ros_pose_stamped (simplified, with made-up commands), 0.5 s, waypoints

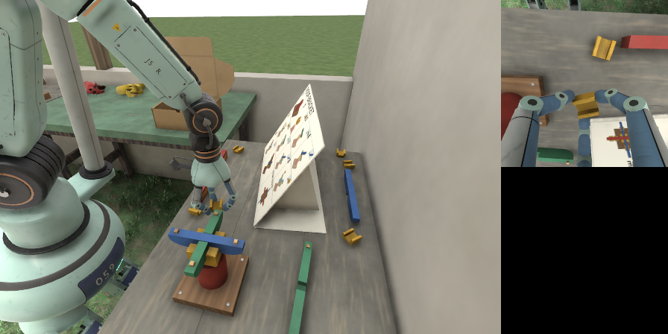R 294 159 76, 0 0 -100, 46 89 0, 34, tips 0 -25 146, 21 13 146, -22 13 146. Base. Camera 513 -277 527, -22 79 -57, 97 25 -3
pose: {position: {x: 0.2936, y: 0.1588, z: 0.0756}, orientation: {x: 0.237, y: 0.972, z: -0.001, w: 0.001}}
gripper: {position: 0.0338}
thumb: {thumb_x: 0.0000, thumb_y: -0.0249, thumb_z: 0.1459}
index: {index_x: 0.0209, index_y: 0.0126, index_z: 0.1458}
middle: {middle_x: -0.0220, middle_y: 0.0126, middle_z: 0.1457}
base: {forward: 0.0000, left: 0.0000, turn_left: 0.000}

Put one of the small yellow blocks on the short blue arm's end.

pose: {position: {x: 0.2890, y: 0.0862, z: 0.1447}, orientation: {x: -0.067, y: 0.998, z: -0.004, w: 0.004}}
gripper: {position: 0.0191}
thumb: {thumb_x: 0.0000, thumb_y: -0.0179, thumb_z: 0.1433}
index: {index_x: 0.0129, index_y: 0.0066, index_z: 0.1428}
middle: {middle_x: -0.0132, middle_y: 0.0080, middle_z: 0.1424}
base: {forward: 0.0000, left: 0.0001, turn_left: 0.000}
